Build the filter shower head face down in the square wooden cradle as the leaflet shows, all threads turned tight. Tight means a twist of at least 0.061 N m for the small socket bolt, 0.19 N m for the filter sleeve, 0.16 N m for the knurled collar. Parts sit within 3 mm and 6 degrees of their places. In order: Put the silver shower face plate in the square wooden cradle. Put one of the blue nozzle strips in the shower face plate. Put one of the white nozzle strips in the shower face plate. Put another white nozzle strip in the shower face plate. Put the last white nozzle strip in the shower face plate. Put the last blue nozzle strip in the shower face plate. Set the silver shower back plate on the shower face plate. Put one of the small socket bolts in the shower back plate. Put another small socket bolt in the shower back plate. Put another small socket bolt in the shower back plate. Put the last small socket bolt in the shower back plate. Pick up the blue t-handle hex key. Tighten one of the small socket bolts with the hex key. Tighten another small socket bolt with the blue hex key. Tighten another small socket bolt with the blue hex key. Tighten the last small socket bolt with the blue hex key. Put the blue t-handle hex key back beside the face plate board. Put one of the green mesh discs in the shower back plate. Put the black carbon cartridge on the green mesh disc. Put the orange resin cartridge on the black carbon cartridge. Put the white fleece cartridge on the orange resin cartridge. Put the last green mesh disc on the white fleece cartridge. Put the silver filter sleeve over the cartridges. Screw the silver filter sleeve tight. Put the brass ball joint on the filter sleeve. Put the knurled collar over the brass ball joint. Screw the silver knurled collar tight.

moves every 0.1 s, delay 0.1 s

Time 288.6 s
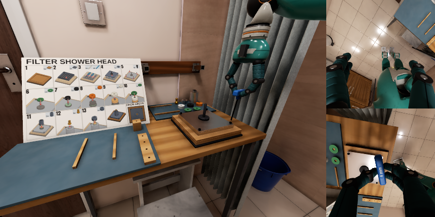C522 R563527344500600500553500415010t500487645i512513646m488515646e624481302 L426469225500600500562500578126t500575645i512426647m488426647e406434157 E448522

R501505499
R500506499
R500505500
R500503500
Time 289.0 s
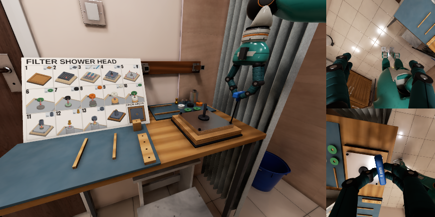C522 R563529344500600500552500415010t500487645i512513646m488515646e624481302 L426469225500600500562500578126t500575645i512426647m488426647e406434157 E448522

hold
hold
R500502500500517500500
R500502499499535500500
R500502499499542500500
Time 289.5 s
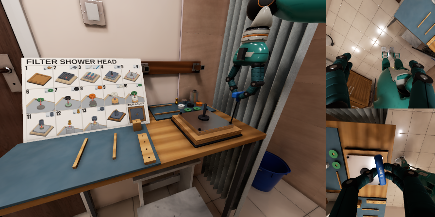C522 R563529344500600501538501407010t500487645i512513646m488515646e624481302 L426469225500600500562499578126t500575645i512426647m488426647e406434157 E448522

R500502499499543500500
R500502499499543500500
R500502498499543500500
R499502498499543500500
